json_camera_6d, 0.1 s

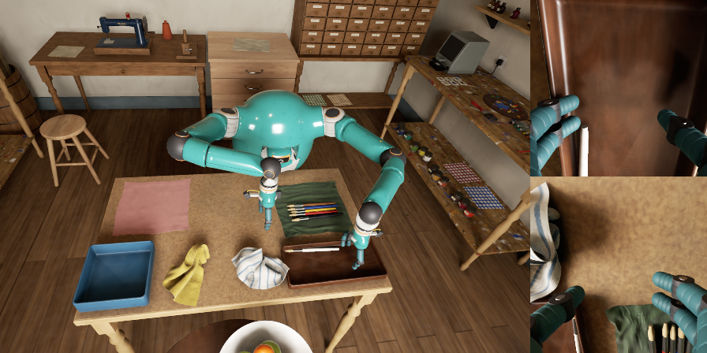R 2 152 1150, -6 76 64, -13 -65 75, 68, tips 0 -43 145, 12 42 147, -12 42 147. L 310 283 1135, -8 72 69, 14 69 -71, 78, tips 0 48 145, 12 -47 147, -12 -47 147. Base. Camera 1000, 7 -72 -69
{"right": {"position": [0.002, 0.152, 1.150], "rotation": [-0.990, 0.037, -0.138, -0.129, -0.646, 0.752], "gripper": 0.068, "thumb": [0.000, -0.043, 0.145], "index": [0.012, 0.042, 0.147], "middle": [-0.012, 0.042, 0.147]}, "left": {"position": [0.310, 0.283, 1.135], "rotation": [0.987, -0.037, 0.154, 0.136, 0.689, -0.712], "gripper": 0.078, "thumb": [0.000, 0.048, 0.145], "index": [0.012, -0.047, 0.147], "middle": [-0.012, -0.047, 0.147]}, "base": [0.000, 0.000, 0.000]}

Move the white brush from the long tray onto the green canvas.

{"right": {"position": [0.002, 0.152, 1.150], "rotation": [-0.990, 0.037, -0.138, -0.129, -0.646, 0.752], "gripper": 0.068, "thumb": [0.000, -0.043, 0.145], "index": [0.012, 0.042, 0.147], "middle": [-0.012, 0.042, 0.147]}, "left": {"position": [0.308, 0.286, 1.137], "rotation": [0.987, -0.037, 0.154, 0.137, 0.689, -0.712], "gripper": 0.078, "thumb": [0.000, 0.048, 0.146], "index": [0.012, -0.047, 0.147], "middle": [-0.012, -0.047, 0.146]}, "base": [0.000, 0.000, 0.000]}
